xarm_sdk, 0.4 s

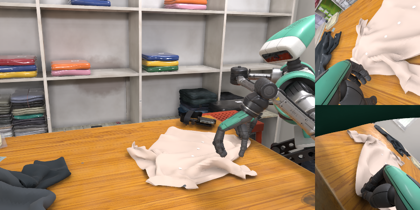R 279 233 22, 7 16 -98, 37 91 17, 0, tips 15 44 124, 21 51 126, 4 44 124, -13 47 122, -28 49 109. L 281 608 110, -16 18 -97, -99 0 16, 36, tips 15 -21 124, 21 -72 125, 4 -72 125, -13 -73 122, -27 -75 109. Camera 172 1434 484, 39 -88 -27, -91 -41 1
right.set_servo_cartesian([279.5, 233.0, 21.6, 170.0, 0.2, 157.9])
right.set_gripper_position(0)
right.move_thumb(14.5, 43.7, 123.8)
right.move_index(21.4, 51.1, 125.9)
right.move_middle(4.5, 43.6, 123.7)
right.move_ring(-12.7, 47.2, 121.7)
right.move_little(-27.7, 48.9, 109.3)
left.set_servo_cartesian([281.3, 607.7, 110.0, 170.8, 10.0, -91.8])
left.set_gripper_position(316)
left.move_thumb(14.9, -21.3, 124.2)
left.move_index(20.9, -72.1, 125.2)
left.move_middle(4.3, -71.8, 124.8)
left.move_ring(-12.8, -72.6, 121.7)
left.move_little(-27.2, -74.9, 109.0)

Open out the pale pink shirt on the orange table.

right.set_servo_cartesian([279.4, 232.8, 21.7, 170.0, 0.2, 157.9])
right.move_thumb(21.1, 84.1, 97.6)
right.move_index(18.2, 25.0, 112.0)
right.move_middle(5.4, 35.1, 117.7)
right.move_ring(-12.5, 47.3, 121.5)
left.set_servo_cartesian([263.4, 602.5, 112.9, 169.6, 9.8, -91.9])
left.set_gripper_position(319)
left.move_thumb(15.0, -21.1, 124.3)
left.move_index(20.8, -72.2, 125.1)
left.move_middle(4.3, -72.0, 124.8)
left.move_ring(-12.8, -72.8, 121.6)
left.move_little(-27.3, -74.8, 109.0)
